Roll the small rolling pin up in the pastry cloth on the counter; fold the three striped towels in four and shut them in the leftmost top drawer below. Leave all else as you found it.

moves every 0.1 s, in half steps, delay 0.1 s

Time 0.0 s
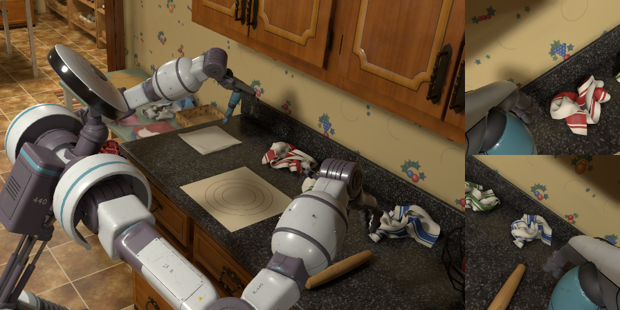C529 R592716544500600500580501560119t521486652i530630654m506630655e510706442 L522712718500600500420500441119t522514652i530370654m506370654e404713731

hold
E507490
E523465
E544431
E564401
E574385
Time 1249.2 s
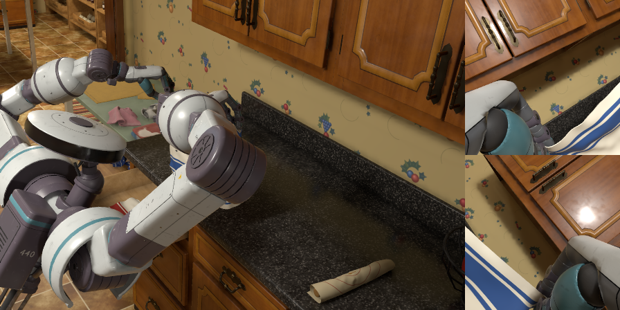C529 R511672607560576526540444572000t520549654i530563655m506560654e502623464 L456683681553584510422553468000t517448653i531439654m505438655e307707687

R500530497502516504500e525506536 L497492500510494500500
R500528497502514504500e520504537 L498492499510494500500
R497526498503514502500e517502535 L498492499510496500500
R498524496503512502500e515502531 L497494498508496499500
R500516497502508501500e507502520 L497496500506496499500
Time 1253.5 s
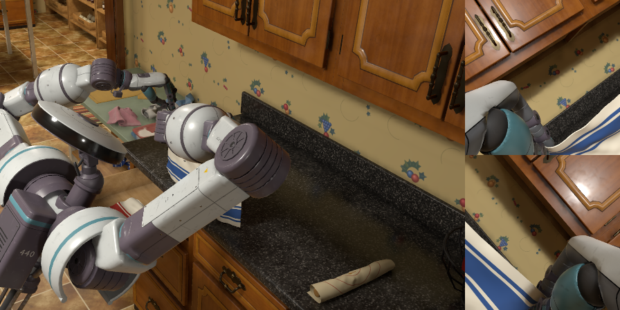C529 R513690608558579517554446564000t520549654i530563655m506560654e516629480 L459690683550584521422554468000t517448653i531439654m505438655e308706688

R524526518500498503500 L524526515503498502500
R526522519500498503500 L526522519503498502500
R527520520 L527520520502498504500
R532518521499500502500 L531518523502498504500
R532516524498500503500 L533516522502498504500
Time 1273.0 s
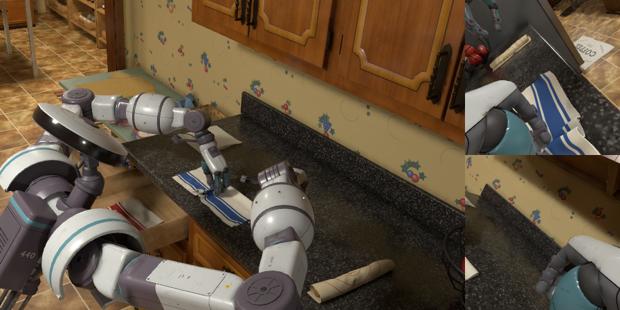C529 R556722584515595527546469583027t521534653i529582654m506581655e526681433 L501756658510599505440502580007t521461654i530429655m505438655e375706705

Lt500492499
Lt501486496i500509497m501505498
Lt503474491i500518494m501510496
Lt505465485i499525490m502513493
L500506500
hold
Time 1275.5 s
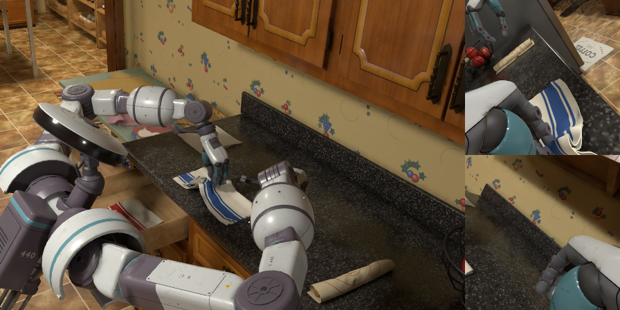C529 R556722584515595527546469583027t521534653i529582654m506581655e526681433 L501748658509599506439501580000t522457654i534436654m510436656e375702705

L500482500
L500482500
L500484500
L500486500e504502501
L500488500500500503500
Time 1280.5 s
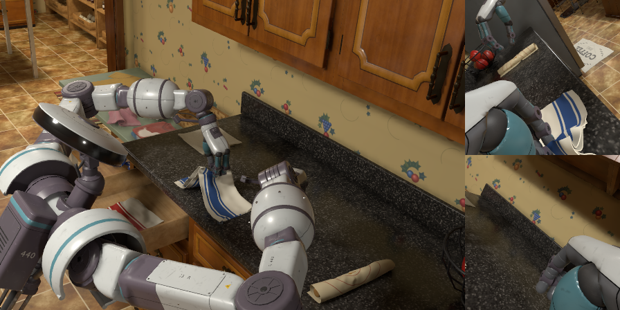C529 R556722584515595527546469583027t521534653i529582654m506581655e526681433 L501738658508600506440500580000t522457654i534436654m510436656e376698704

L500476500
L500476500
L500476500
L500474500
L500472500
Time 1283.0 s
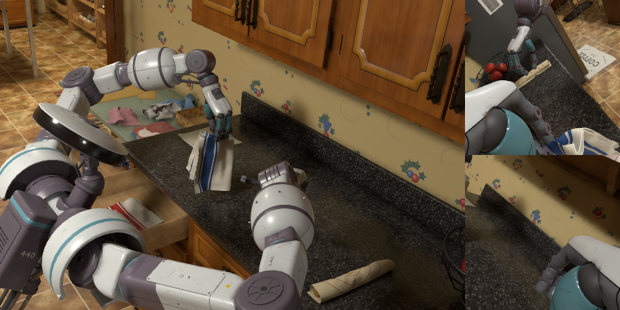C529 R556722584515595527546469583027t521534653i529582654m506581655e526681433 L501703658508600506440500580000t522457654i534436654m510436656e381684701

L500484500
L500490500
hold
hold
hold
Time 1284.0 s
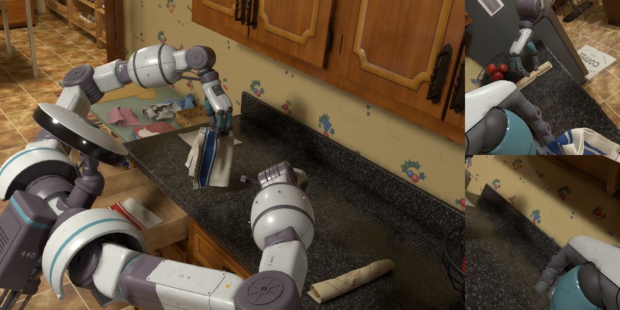C529 R556722584515595527546469583027t521534653i529582654m506581655e526681433 L501700658508600506440500580000t522457654i534436654m510436656e381683701

hold
hold
hold
hold
hold
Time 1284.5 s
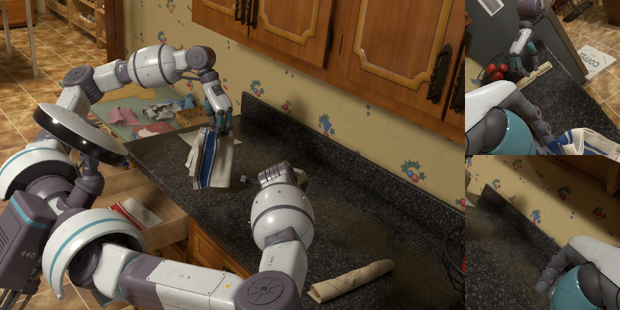C529 R556722584515595527546469583027t521534653i529582654m506581655e526681433 L501700658508600506440500580000t522457654i534436654m510436656e381683701

hold
hold
hold
hold
hold
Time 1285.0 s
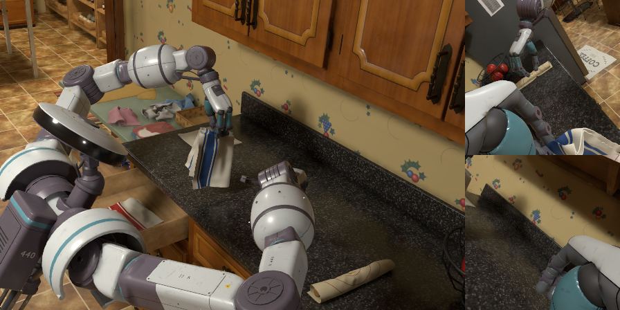C529 R556722584515595527546469583027t521534653i529582654m506581655e526681433 L501700658508600506440500580000t522457654i534436654m510436656e381683701

hold
hold
hold
hold
hold
hold
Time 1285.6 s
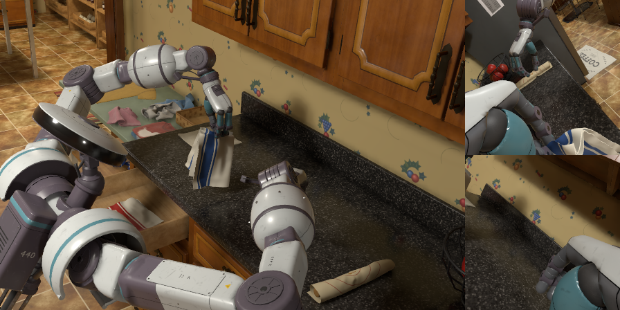C529 R556722584515595527546469583027t521534653i529582654m506581655e526681433 L501700658508600506440500580000t522457654i534436654m510436656e381683701

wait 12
E501500
E516509
E545524
E580543
E607558
E616563
E606557
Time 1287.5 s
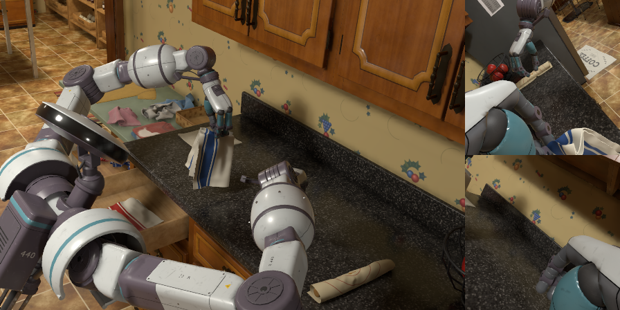C529 R556722584515595527546469583027t521534653i529582654m506581655e526681433 L501700658508600506440500580000t522457654i534436654m510436656e381683701

E576541
hold
hold
hold
hold
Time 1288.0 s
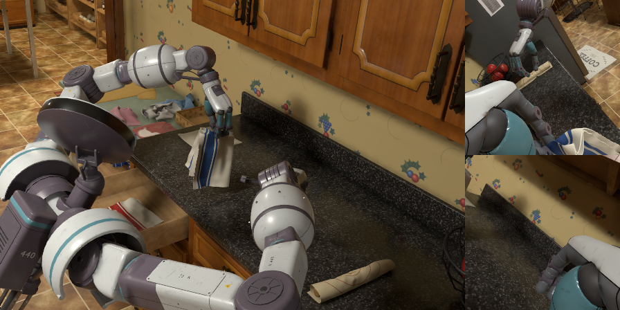C529 R556722584515595527546469583027t521534653i529582654m506581655e526681433 L501700658508600506440500580000t522457654i534436654m510436656e381683701

hold
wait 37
B494500500
B481500500
B464500500
B451500500
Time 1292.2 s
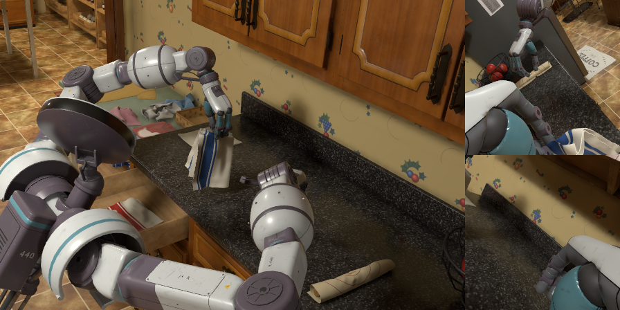C529 R555723584515595527546470583027t521534653i529582654m506581655e524681431 L500701658507600505440500580000t522457654i534436654m510436656e379683699

B444500500
B446500500
B454500501
B469500501
B487500500
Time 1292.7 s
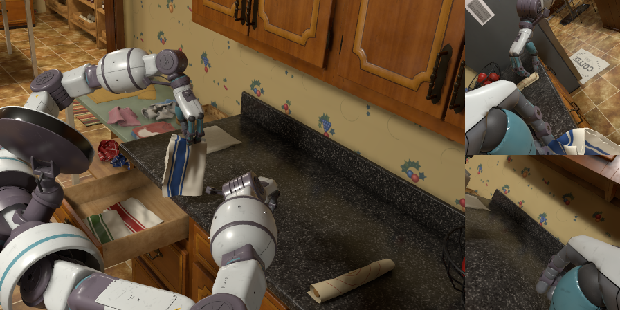C529 R532721567515595527546469583027t521534653i529582654m506581655e503681416 L477699641508599506440500580000t522457654i534436654m510436656e358683684

hold
hold
hold
hold
hold
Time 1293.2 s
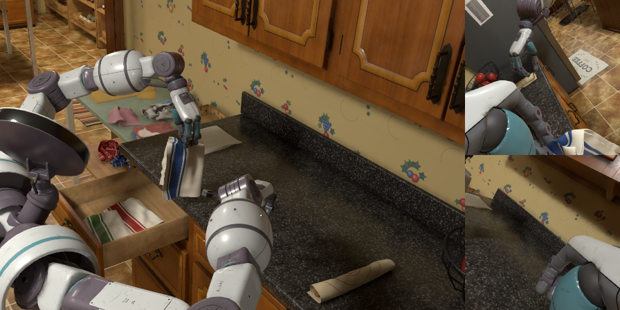C529 R531722566515595527546469583027t521534653i529582654m506581655e501681414 L476701640508600506440500580000t522457654i534436654m510436656e356683682

hold
hold
hold
hold
hold
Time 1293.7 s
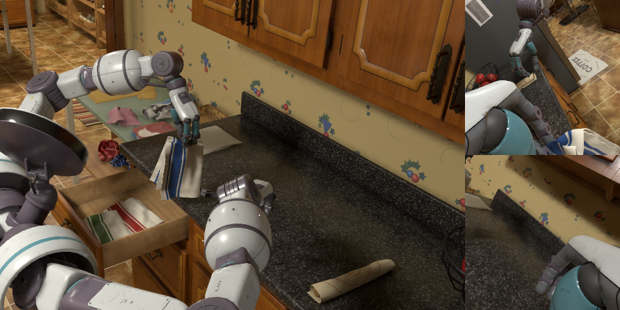C529 R530722566515595527546469583027t521534653i529582654m506581655e501681414 L475700640508600506440500580000t522457654i534436654m510436656e356683682

hold
R500490500e494478500 L500490500e492472494
R500478500e487450500 L500478500e483438486
R498458499e482426501 L498460499e478412481
R495448497e480416502 L495448497e481408478
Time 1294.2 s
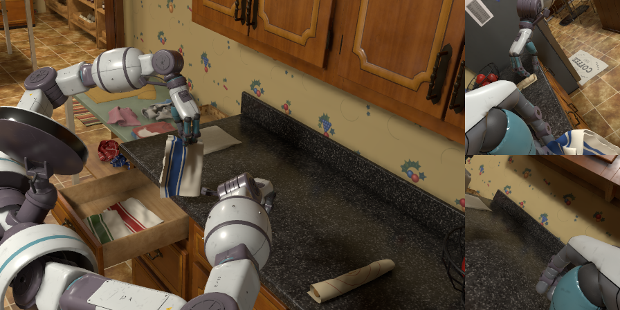C529 R530720566515595527546469583027t521534653i529582654m506581655e500677414 L476698640508600506440500580000t522457654i534436654m510436656e354677681

R498442499e480418502 L497442497502500499500e486414479
R500450500e484428503 L500450500e491428484
R502454501500500500500e486432502 L502454501e492434486
R502456501e486432502 L502456501e492438488
R500456500e487434504 L500456500e492440488
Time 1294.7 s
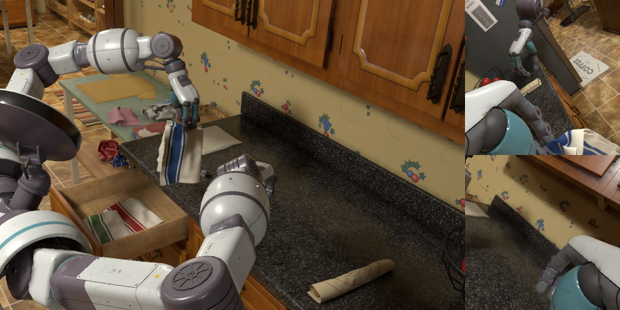C529 R530706565515595527546469583027t521534653i529582654m506581655e495657414 L475685639508599506439500580000t522457654i534436654m510436656e351656676

R498458501e488438503 L498456499e493444490
R498458501e488438503 L500456500e495444489
R500458500e487436504 L500458500e495444489
R502460499e487436504 L500460500e495444489
R501462502e487434506 L500462500e495444489
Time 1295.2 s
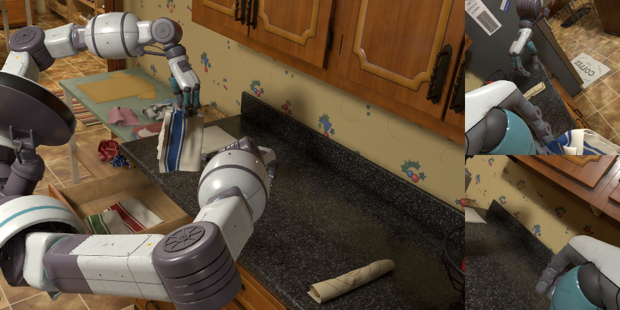C529 R530695565515595527546469583027t521534653i529582654m506581655e492640415 L475674639508599506439500580000t522457654i534436654m510436656e350641673

R501470502e490436507 L502470501e497448490
R502484499e492448509 L502484501e498460492
R502498499 L502498501e499480496
Le500496500
L501502502
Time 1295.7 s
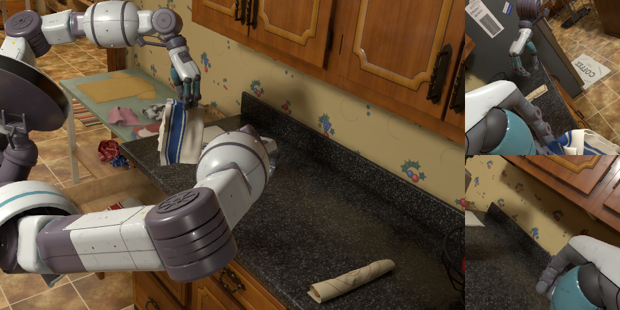C529 R530689565515595527546469583027t521534653i529582654m506581655e489627417 L475668639508599506439500580000t522457654i534436654m510436656e349630671

hold
hold
L500498500498500501500
L500498500
hold
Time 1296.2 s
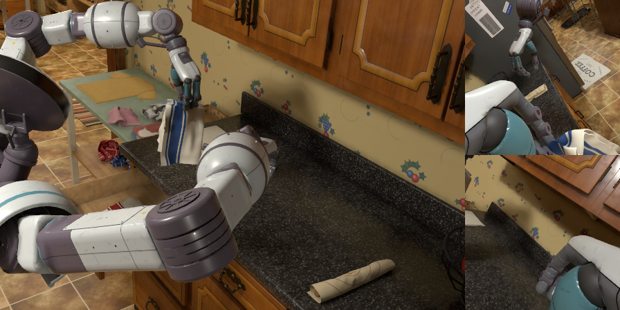C529 R530689565515595527546469583027t521534653i529582654m506581655e490627417 L475668639508599506439500580000t522457654i534436654m510436656e349631671

hold
hold
hold
hold
hold
hold
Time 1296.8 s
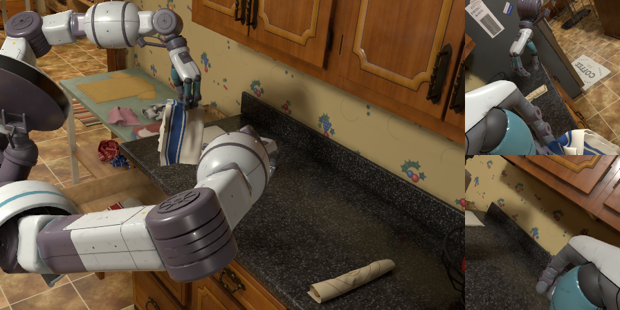C529 R530689565515595527546469583027t521534653i529582654m506581655e490627417 L475668639508600506439500580000t522457654i534436654m510436656e349631671

hold
hold
hold
hold
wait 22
L489502505
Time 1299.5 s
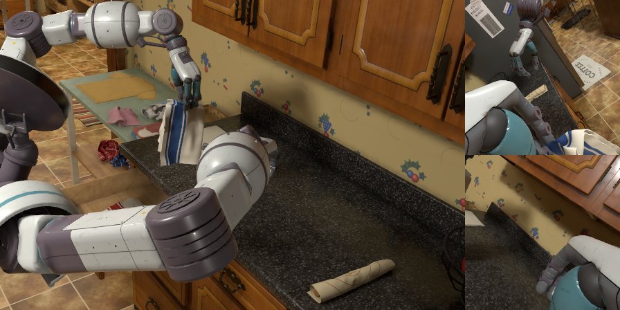C529 R530689565515595527546469583027t521534653i529582654m506581655e489627417 L475668639508600506439500580000t522457654i534436654m510436656e349631671

L478504511502498499500
L469504515
L467504516
L467504516499498498500
L467506516
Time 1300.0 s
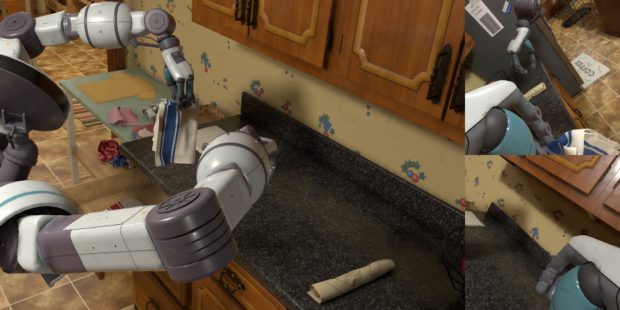C529 R530689565515595527546469583027t521534653i529582654m506581655e490627417 L469669643508599506439500579000t522457654i534436654m510436656e343632672

L465508516502498499500
L464510519
R500500500 L464510519502498499500
L462510519
L460512520500498500500
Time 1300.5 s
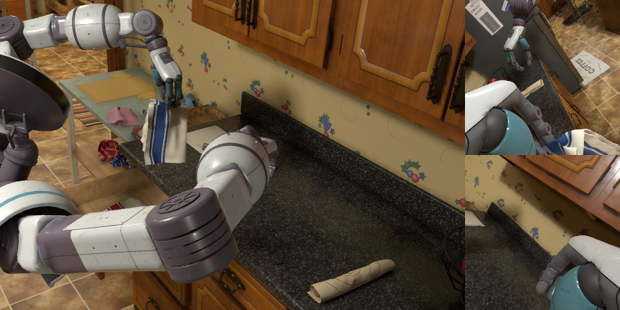C529 R530689565515595527546469583027t521534653i529582654m506581655e490627417 L460671647510599508437500578000t522457654i534436654m510436656e333636673

L461512522502498499500
L461514522502496499500
L459514523
L456518521500498500500
L457518523501498498500
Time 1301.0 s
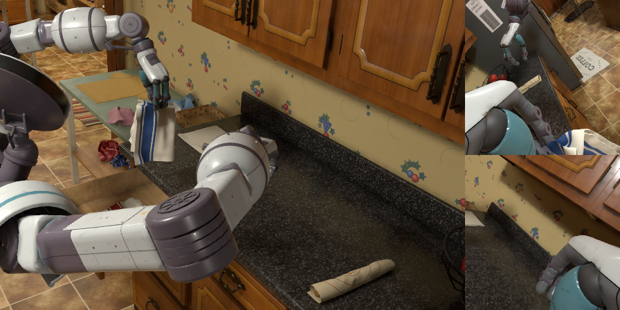C529 R530689565515595527546469583027t521534653i529582654m506581655e490627417 L450675653510599509435500576000t522457654i534436654m510436656e322641674

L457518523501496498500
L457518523
L457520523502498499500
L459522523502498499500
L459522524502496499500
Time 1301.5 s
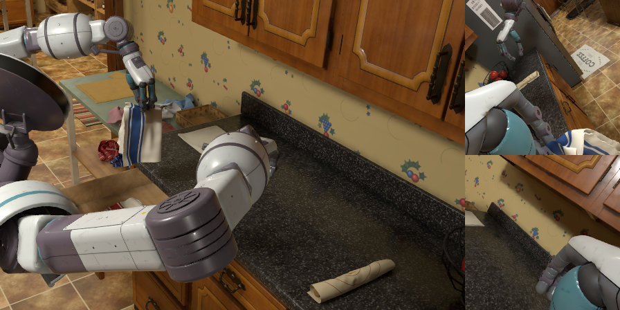C529 R530689566515595527546469583027t521534653i529582654m506581655e490627417 L440679658512599510434500575000t522457654i534436654m510436656e310648674

L457522523
L457524523502498499500
L459524524502496499500
L461524524502496499500
L461524524
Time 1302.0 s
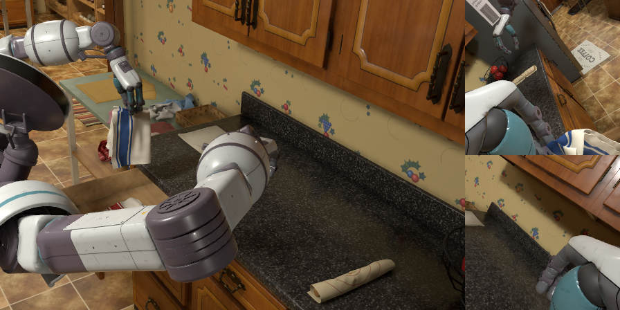C529 R530689566515595527546469583027t521534653i529582654m506581655e490627417 L428686665513598512431500573000t522457654i534436654m510436656e299657673

L461526524502498499500
L461528524502496499500
L462528521501496498500
L464528521
L464530521502498499500
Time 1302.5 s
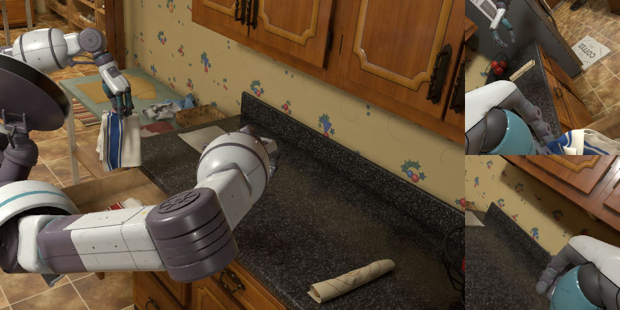C529 R530689566515595527546469583027t521534653i529582654m506581655e490627417 L418693671514598513429501571000t522457654i534436654m510436656e289666670

L465532523
L466532520502496499500
L468532520
L468534520502498499500
L470534519502498499500
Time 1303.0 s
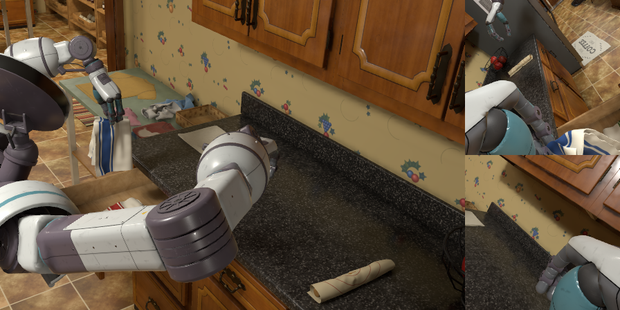C529 R530689566515595527546469583027t521534653i529582654m506581655e490627417 L410701676515598515428500569000t522457654i534436654m510436656e281675667

L472534519502498499500
L472534517502498499500
L473534516502498499500
L475534516502496499500
L478532517
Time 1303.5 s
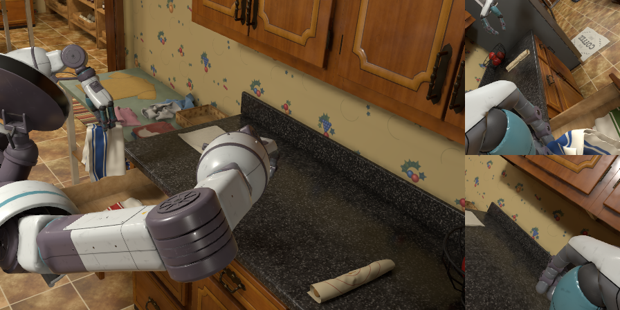C529 R530689566515595527546469583027t521534653i529582654m506581655e490627417 L403710681516597517427500568000t522457654i534436654m510436656e274684664

L477532515502498499500
L479530514502498499500
L479530513
L481528512502498499500
L483528513
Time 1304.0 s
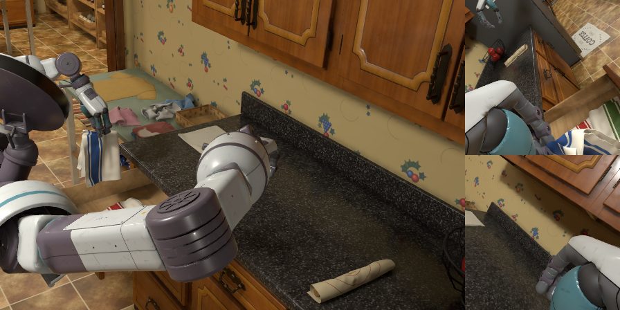C529 R530689566515595527546469583027t521534653i529582654m506581655e490627417 L397719685516597518425500567000t522457654i534436654m510436656e270690660

L485526513502498499500
L486524510e486512489
L489516505e490502493
L496504501500500500500
hold
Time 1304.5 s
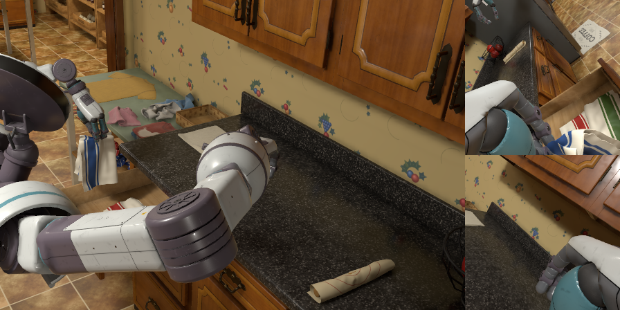C529 R530689566515595527546469583027t521534653i529582654m506581655e489627417 L393724688516597519425500566000t522457654i534436654m510436656e267693657

hold
hold
hold
hold
hold
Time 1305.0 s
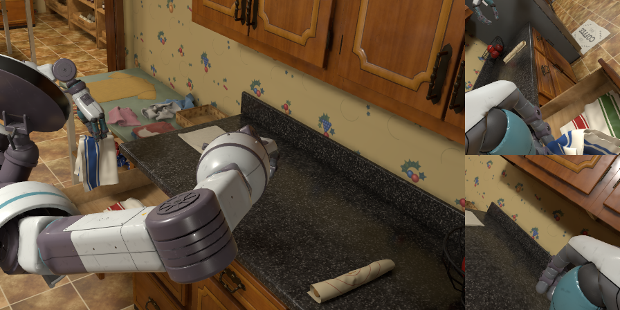C529 R530689566515595527546469583027t521534653i529582654m506581655e489627417 L394724688517597519425500566000t522457654i534436654m510436656e267693657

L500500500
hold
hold
hold
hold
